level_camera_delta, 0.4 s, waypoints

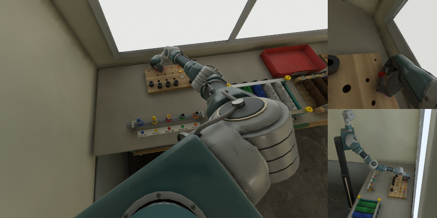R -51 723 623, 0 100 1, -81 -1 58, 13, tips 17 27 106, 17 67 108, 6 43 74, -10 40 66, -22 39 59. Base. Head -34 66. Camera 754, 0 91 40, 100 0 0

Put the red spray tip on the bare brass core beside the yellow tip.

R499501499500500500492t500505500i501493500m499500500r500500500l500500500 B500500500
